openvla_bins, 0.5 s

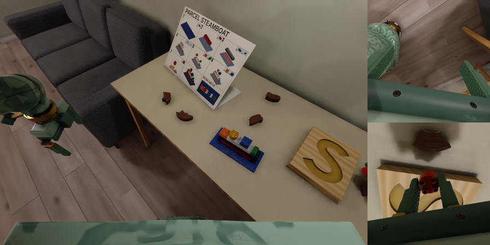R 591 150 492, 1 57 82, -39 76 -52, 30. L -374 46 531, -1 55 83, -1 -83 55, 110. Base. Head 0 56. Camera 579, 0 -56 -83

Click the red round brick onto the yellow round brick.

40 96 134 129 136 139 0 128 128 128 128 128 128 255 128 128 128 128 128
